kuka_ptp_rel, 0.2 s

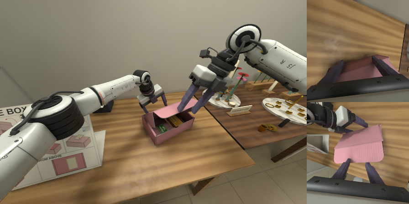R joints 87 57 -64 107 -74 95 51, 437 -200 209, 5 34 -94, 5 -94 -34, 60. L joints 87 -8 -91 40 -85 67 65, 609 -113 58, 15 -33 -93, 29 -89 36, 110. Torso joints 307. Camera 154 -14 488, 78 -12 -62, -16 -99 0

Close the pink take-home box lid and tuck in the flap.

R: PTP_REL {A1 -1.48, A2 1.55, A3 -1.29, A4 1.89, A5 -0.92, A6 -2.38, A7 -0.45}
R: GRIP(59.8)
L: PTP_REL {A1 0.14, A2 0.07, A3 0.00, A4 0.25, A5 -0.02, A6 0.07, A7 0.19}
L: GRIP(109.8)
SET_torso({t1 -1.0})
